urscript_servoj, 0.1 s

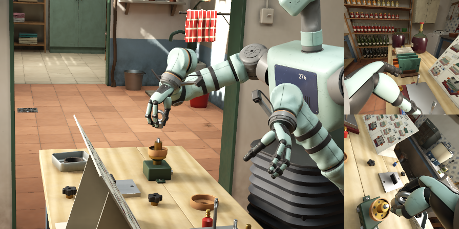R joints 64 40 -30 113 85 -122 88, 545 -113 166, 0 0 -100, 98 21 0, 17, tips 13 22 105, 19 51 106, 4 51 105. L joints 39 33 4 119 43 -135 150, 574 376 191, 71 -7 -70, -10 -100 0, 81, tips 13 10 103, 18 -89 104, 3 -90 105. Torso joints 183. Base. Camera 1381 1292 571, -52 -83 -23, -85 52 5
servoj([1.1144, 0.7028, -0.5307, 1.9762, 1.4823, -2.1319, 1.5366]) # right
rq_move(202) # right
set_thumb([0.013, 0.022, 0.105]) # right
set_index([0.019, 0.051, 0.106]) # right
set_middle([0.004, 0.051, 0.105]) # right
servoj([0.6793, 0.5807, 0.0617, 2.0762, 0.7557, -2.3552, 2.6174]) # left
rq_move(0) # left
set_thumb([0.013, 0.010, 0.103]) # left
set_index([0.018, -0.089, 0.104]) # left
set_middle([0.003, -0.090, 0.105]) # left
set_torso([0.183])
set_base([0.000, 0.000, 0.0000])

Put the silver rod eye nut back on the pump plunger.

servoj([1.1071, 0.6986, -0.5278, 1.9769, 1.4660, -2.1189, 1.5228]) # right
rq_move(248) # right
set_thumb([0.015, 0.035, 0.102]) # right
set_index([0.017, 0.041, 0.103]) # right
set_middle([0.004, 0.048, 0.104]) # right
set_middle([0.003, -0.089, 0.105]) # left
set_base([0.000, 0.000, 0.0002])
